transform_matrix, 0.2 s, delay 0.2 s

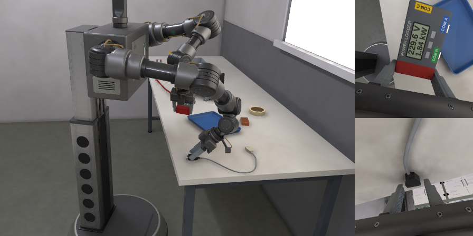R 411 -147 825, -67 -5 -74, 8 -100 -1, 43. L 329 76 935, -1 40 -92, 100 -6 -4, 70. Base. Camera 522 -1374 1538, -14 90 -40, 99 17 4
right matrix: 0.737 0.083 -0.671 0.411 0.065 -0.997 -0.052 -0.147 -0.673 -0.006 -0.740 0.825; gripper: 0.043
left matrix: 0.076 0.997 -0.014 0.329 0.916 -0.065 0.396 0.076 0.394 -0.043 -0.918 0.935; gripper: 0.070
base: 0.000 0.000 0.000

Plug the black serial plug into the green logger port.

right matrix: 0.738 0.083 -0.669 0.411 0.066 -0.997 -0.052 -0.147 -0.671 -0.006 -0.741 0.817
left matrix: 0.076 0.997 -0.013 0.329 0.914 -0.064 0.400 0.076 0.398 -0.043 -0.916 0.935; gripper: 0.060
